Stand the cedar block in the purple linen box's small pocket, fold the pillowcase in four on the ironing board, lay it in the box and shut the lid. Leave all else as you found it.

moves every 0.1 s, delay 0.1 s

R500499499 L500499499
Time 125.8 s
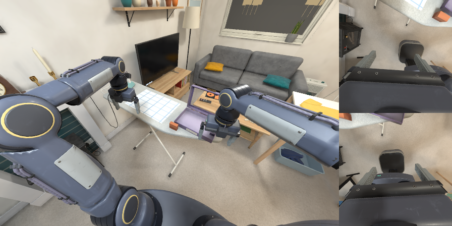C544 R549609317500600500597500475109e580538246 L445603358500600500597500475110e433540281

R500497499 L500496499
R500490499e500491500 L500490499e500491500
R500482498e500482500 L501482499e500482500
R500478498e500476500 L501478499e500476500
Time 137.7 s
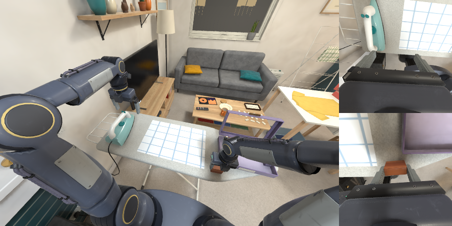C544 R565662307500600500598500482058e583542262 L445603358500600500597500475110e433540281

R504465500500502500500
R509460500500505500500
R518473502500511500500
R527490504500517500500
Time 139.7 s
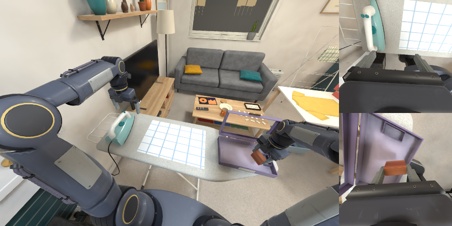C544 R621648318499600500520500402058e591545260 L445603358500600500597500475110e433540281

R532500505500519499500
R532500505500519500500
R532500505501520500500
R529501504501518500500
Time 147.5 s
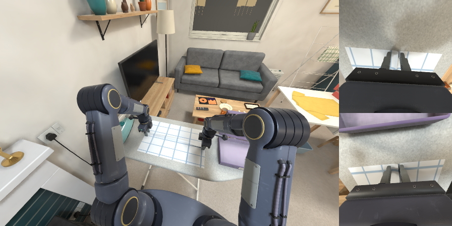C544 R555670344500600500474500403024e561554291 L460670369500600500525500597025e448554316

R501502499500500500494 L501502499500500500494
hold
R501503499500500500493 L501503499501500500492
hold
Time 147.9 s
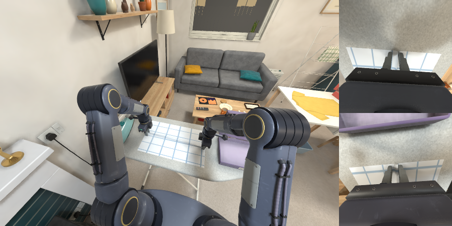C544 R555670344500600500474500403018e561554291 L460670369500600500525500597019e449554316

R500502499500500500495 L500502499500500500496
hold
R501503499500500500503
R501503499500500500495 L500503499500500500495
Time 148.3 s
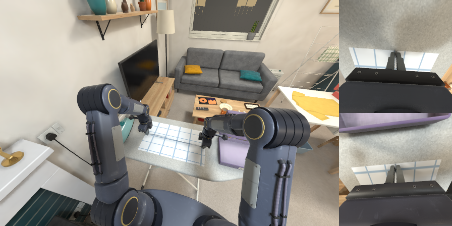C544 R555670344500600500475500403004e561554291 L460670369500600500526500597005e449554316

hold
R501502499 L500502499
hold
hold
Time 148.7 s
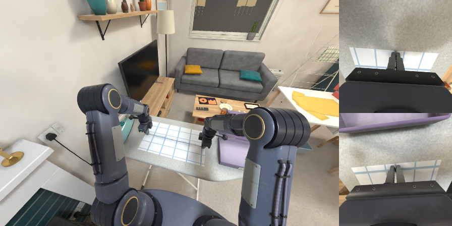C544 R555670344500600500475500403005e561554291 L460670369500600500526500597002e449554316

hold
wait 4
R500501498 L500500499
R500493497 L500493498
R500482496 L500482497
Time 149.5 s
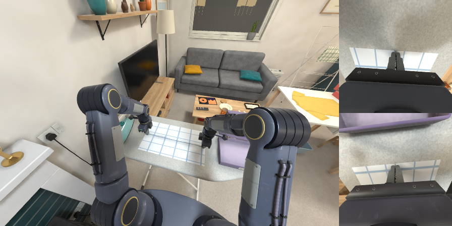C544 R555669344500600500475500403001e561553290 L460669369500600500526500597002e449554316

R499468494 L499468493
R498460490 L498460489
R496458484 L496458484
R494459479 L494459479
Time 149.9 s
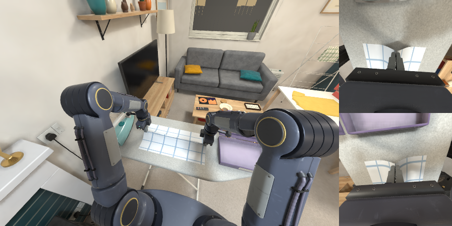C544 R554656341500600500474500403001e562548283 L459656366500600500526500597002e447549308

R493462472 L493461473
R492464466499500500500 L492463467
R490469461498500500500 L490469461498500501500
R489476460496500501500 L489476460496500501500
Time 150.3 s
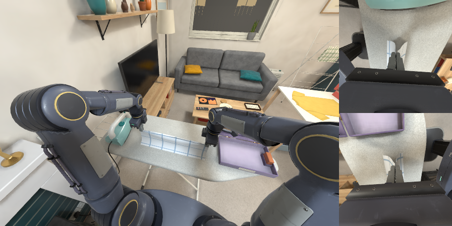C544 R551641329500600500475500403001e564540267 L456641354500600500526500597002e441541292

R491485467496500501500 L491485467496500501500
R494491475497500501500 L494491475497500501500
R497496486 L497496486
R499498495499500500500
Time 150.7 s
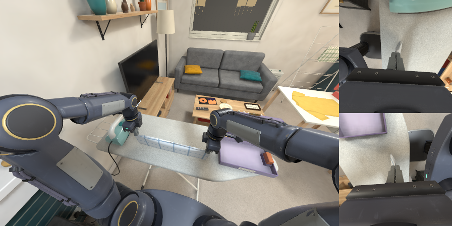C544 R548635317499600496475496403001e568537255 L453635342499600496525505597002e435539279

hold
hold
hold
hold
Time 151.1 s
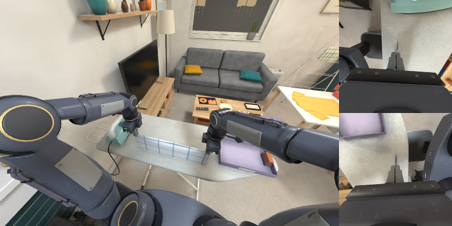C544 R548635317499600495475495403001e568537255 L453635342499600495525505597002e435539278

hold
hold
hold
hold
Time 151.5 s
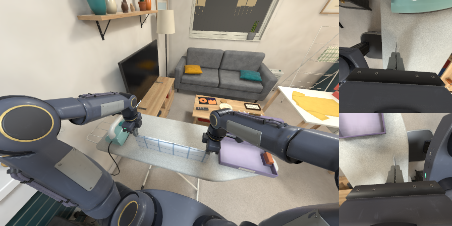C544 R548635317499600495475495403001e568536255 L453635342499600495525505597002e435539278

hold
R502504504497500501500 L502504505497500501500
R504509511494500502500 L504509511494500502500
R506516521490500503500 L506515520489500503500
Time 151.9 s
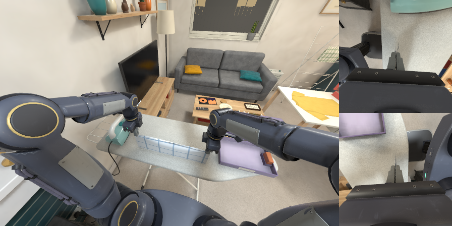C544 R548636318498600493475492404001e568537257 L454636344498600493525507596002e436539281

R507519526487500504500 L507518525487500503500
R508522529485500504500 L508522529486500504500
R509524529485500504500 L509524530486500504500
R509524528487500504500 L509524529486500504500
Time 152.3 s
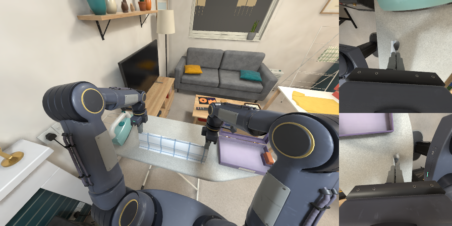C544 R551644329493596474476473407001e563544276 L456644354493596474525527593002e445544301

R508524528488500504500 L508524528487500504500
R508524527489500503500 L508524526489500503500
R508525525489500503500 L508524525490500503500
R507525525490500503500 L508524525490500503500
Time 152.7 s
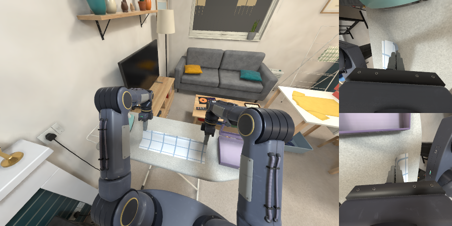C544 R554654341489590457477456413001e562559296 L459654366489590457523544587002e455559322

R507523524491500503500 L507523524491500503500
R506519520493500502500 L506519520492500502500
R505513513495500501516 L504513514494500501516
R502506506497500501500 L502506506
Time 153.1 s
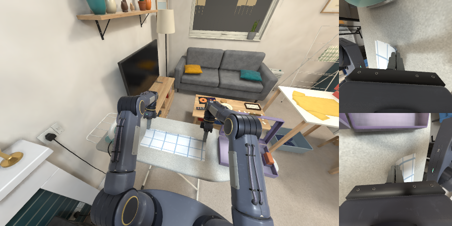C544 R557663350486583446479444420001e562578310 L462663375486583446521556580002e461578335

hold
hold
R500499499
hold
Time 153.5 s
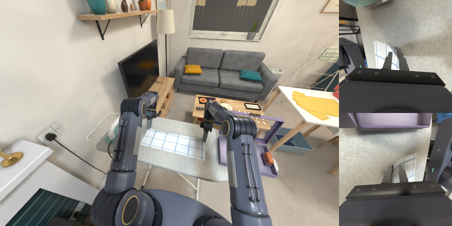C544 R557664351485582444479443421017e563583312 L462664376486582445521557579018e462583338

hold
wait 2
R501493502504500499500 L501493503503500500500
R502487506507499498522 L502486506507500498500
R499481508510496497500 L501478505512500497500
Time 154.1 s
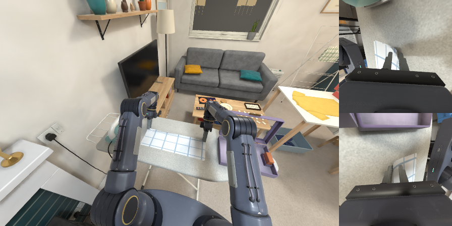C544 R557664352486583446479444420017e563582312 L462664377486583446521556580018e462582337

R494481507510492497500 L498475500515500496500e485460477
R488484504509487498500 L494473492518500495500
R484490501507483499500 L491474485519500495500
R482493500506482500500 L490474480519500495500
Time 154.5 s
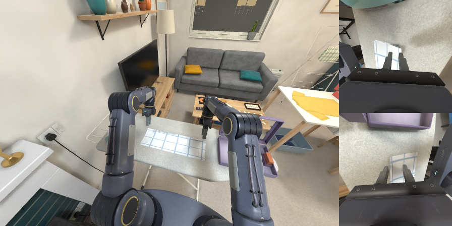C544 R555657355494590456487456411039e559574308 L461655378491593463523538590018e456567328

R481493500506482500500 L489473478518500495500
R481492500506481500500 L487472473517500495500
R481492499506481501500e492490492 L484472466515500496500
R481494499506482501500 L482474458511500497500
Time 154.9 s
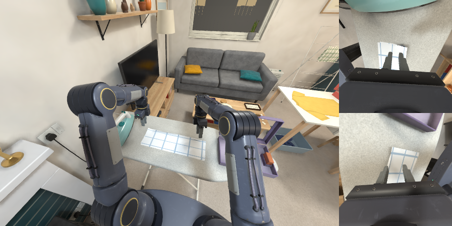C544 R547654356505593464511464407039e553569305 L457644369497599489525511596018e447548307

R481495500506482501500 L481478453506500498500
R481496501505482502500 L482482453
R481498500505482503500 L483485456500500500500
R481499500505482503500 L487488464
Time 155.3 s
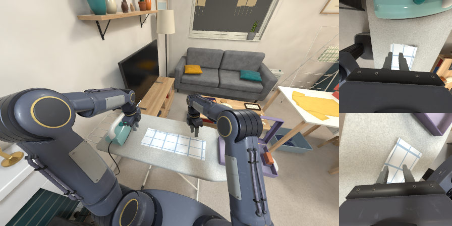C544 R539652356511596474536471411039e550565302 L449635351501600501525499597018e436539283

R480500500505481503500 L491491473
R480501500505481503500 L495495486
R480502500505482503500 L499498495
R480501500505482504500
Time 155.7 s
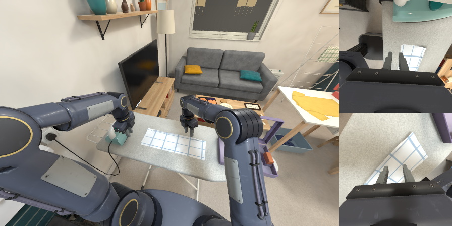C544 R531652357513598484560479422039e548562299 L445631340501600501525499597018e431539271

R479501500504482504500
R479501499504482504500
R479502499504482505500
R479501499503482505500
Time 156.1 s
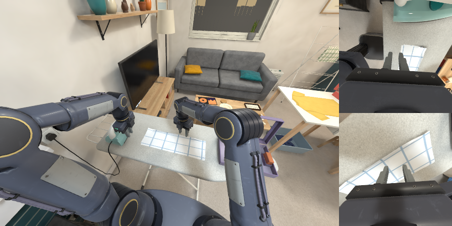C544 R522653357511599492578487439039e546561298 L445631340501600500525500597018e431539271

R480501500503482505500
R479501500503482505500
R480501499502483505500
R485501498501487504500
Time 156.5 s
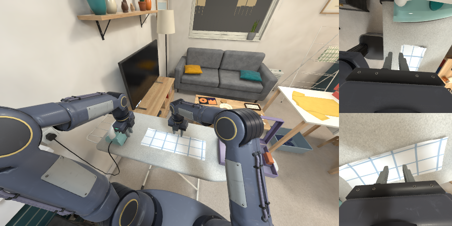C544 R513654357505600499592495462039e546561297 L445631340501600500525500597018e431539271

R491500499501492503500
R496499499501496502500
hold
hold
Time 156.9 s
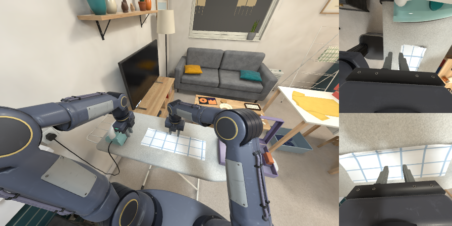C544 R508654357500600500597500475039e547561298 L445631340501600500525500597018e431539271

hold
hold
R501510500
R502520501
R502529502499499500500
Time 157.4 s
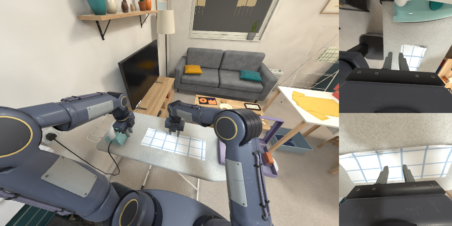C544 R508657357500600501597500475039e547561298 L445631340501600500525500597018e431539271

R501530502
R501526501
R501519499
R501510499
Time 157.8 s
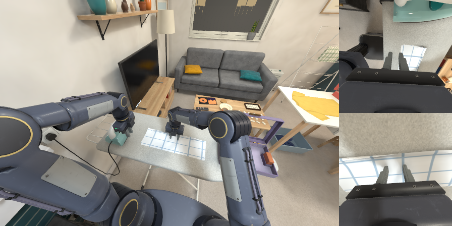C544 R509668358500600500597500476039e545567303 L445631340501600500525500597018e431539271

hold
hold
R501502498500500500490
R501503498500500500490
R501503499500500500490
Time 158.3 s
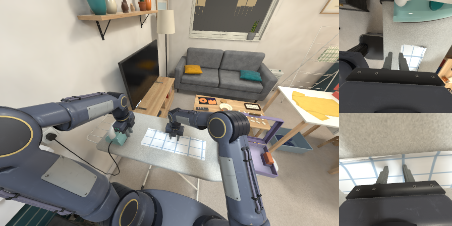C544 R508670358500600500597500476039e545568304 L445631340501600500525500597018e431539271

hold
R500503498500500500492
hold
hold
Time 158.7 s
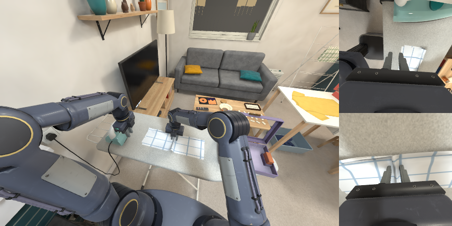C544 R508670359500600500597500476022e545568304 L445631340501600500525500597018e431539271

R501503498
R501503498500500500492
hold
R501503498499500500492
R501503498499500500492
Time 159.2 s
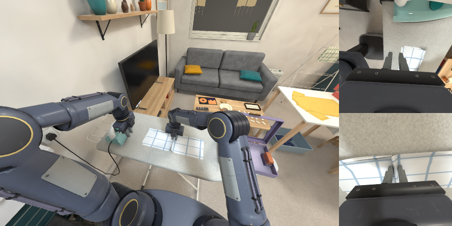C544 R508670359500600500597500476015e545568303 L445631340501600500525500597018e431539271

R501503498500500500495
hold
hold
hold
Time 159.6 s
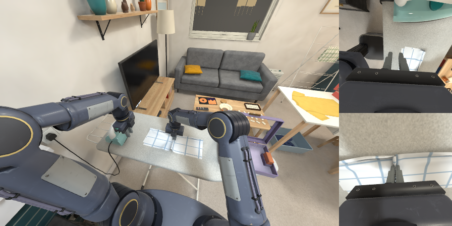C544 R508670359500600500597500476001e545568303 L445631340501600500525500597018e431539271

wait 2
R501501498
R500494498
R499484499
R498469500
R497458500
R494453501500500502500
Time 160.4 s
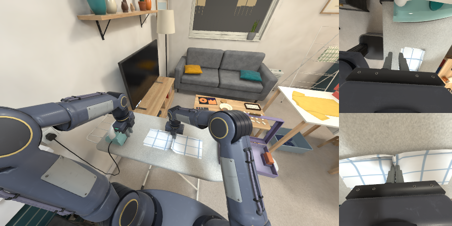C544 R508664358500600500597500476001e545566301 L445631340501600500525500597018e431539271

R491453503501500503500
R487454506501500505500
R483454508502500507500
R478453511503500510500
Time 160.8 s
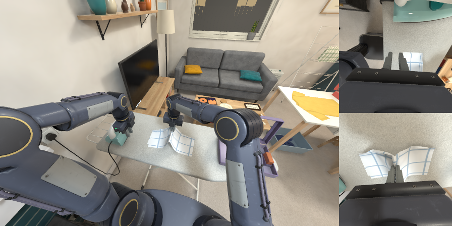C544 R504645360496600501597504476001e546560297 L445631340501600500525500597018e431539271

R475454512503500512500
R474458512503500512500
R476461512503501511500
R481469509502500509500
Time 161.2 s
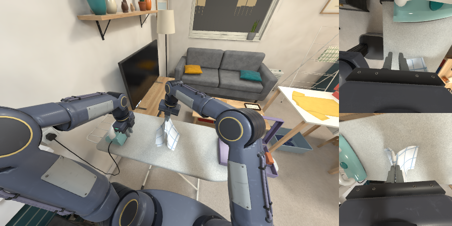C544 R494626365481598505595519476001e547559296 L445631340501600500525500597018e431539271

R488479506502500506500
R494489502
hold
R501499499500500501500
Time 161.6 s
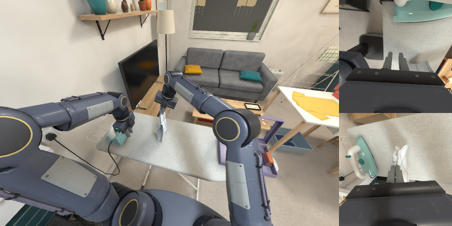C544 R488617368472596507593529476001e545560297 L445631340501600500525500597018e431539271

hold
hold
hold
hold
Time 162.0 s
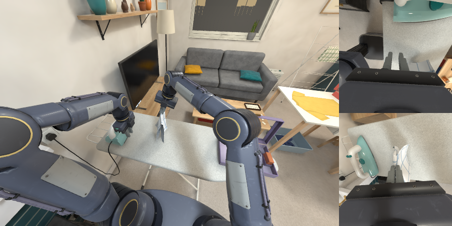C544 R488617368472596507593529476001e545561297 L445631340501600500525500597018e431539271

hold
hold
hold
hold
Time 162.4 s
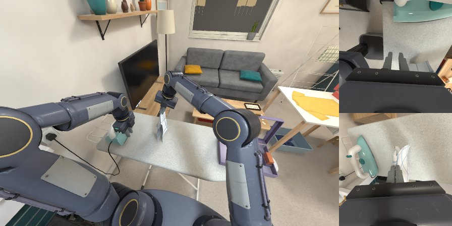C544 R488617368472596507593529476001e545561297 L445631340501600500525500597018e431539271

hold
hold
R510502496501500501500
R521506493501500502500
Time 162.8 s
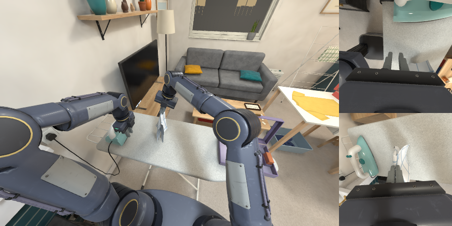C544 R488617368472596507593529476001e545561297 L445631340501600500525500597018e431539271

R534509489501500504500
R543511487501500506500e544487486
R549512486501500506500e547488484
R550513485501500505500e544491482
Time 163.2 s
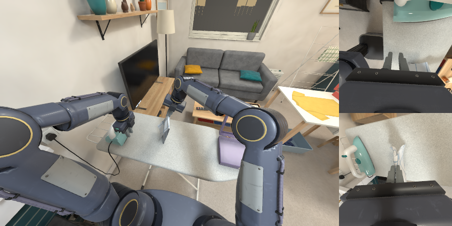C544 R500620365467594509591534477001e558555292 L445631340501600500525500597018e431539271

R549513485502500505500
R550515485502500505500
R547519487501500505500
R541525488501500505500
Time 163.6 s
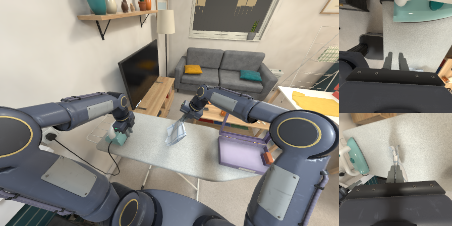C544 R521626360460591511588542477001e576552285 L445631340501600500525500597018e431539271

R536530489501500504500
R533532490501500504500
R531532491501500504500
R532534491501500504500
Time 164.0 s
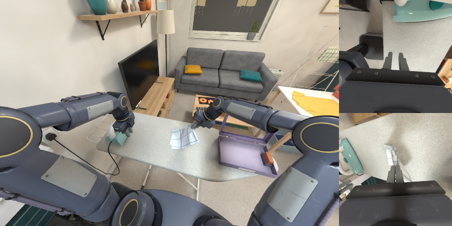C544 R536638356454588512585547478001e587554281 L445631340501600500525500597018e431539271

R532534491501500504500
R530533491501500504500
R530533490501500504500
R530532490501500504500
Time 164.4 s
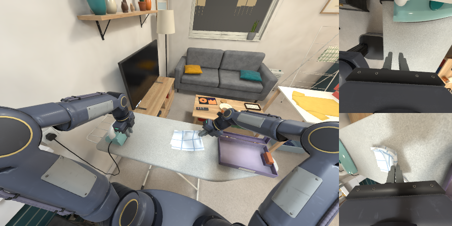C544 R549652353449585513582553479001e596559282 L445631340501600500525500597018e431539271

R524525492501500503500
R517518494501500502522
R509509497
hold
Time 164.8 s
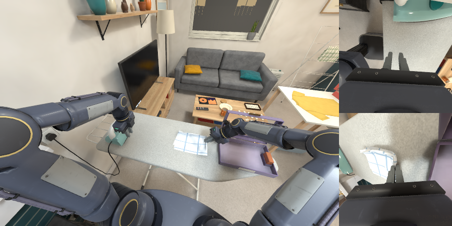C544 R559663350445582514580557480001e605566281 L445631340500600500525500597018e431539271

R500500499
hold
hold
hold
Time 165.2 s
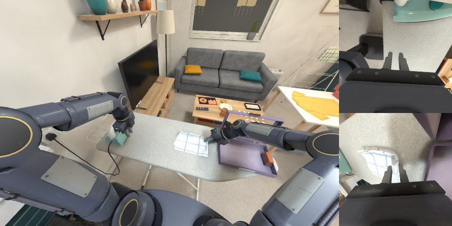C544 R560664350445582514580557480023e605567282 L445631340500600500525500597018e431539271

hold
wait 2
R504492497499500498504
R508486494499500496500
R509483489498500492500
